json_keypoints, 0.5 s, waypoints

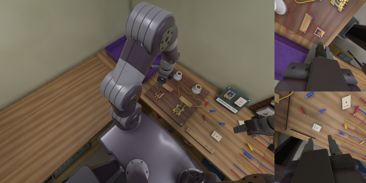R 422 -249 172, 1 -1 -100, 59 -81 1, 52. L 358 215 165, 0 0 -100, -92 -38 0, 31. Base. Camera -12 46 749, 34 34 -88, 71 -70 0
{"right": {"points": [421.4, -248.8, 292.4, 401.3, -220.5, 172.1, 443.3, -278.4, 172.7]}, "left": {"points": [358.5, 214.7, 284.5, 334.8, 205.3, 164.5, 381.8, 224.7, 164.5]}, "base": [0.0, 0.0, 0.000]}

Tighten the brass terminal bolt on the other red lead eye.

{"right": {"points": [421.4, -248.9, 292.3, 401.3, -220.5, 172.0, 443.2, -278.4, 172.6]}, "left": {"points": [357.1, 214.0, 283.9, 356.0, 193.8, 163.9, 356.9, 234.4, 163.9]}, "base": [0.0, 0.1, 0.000]}
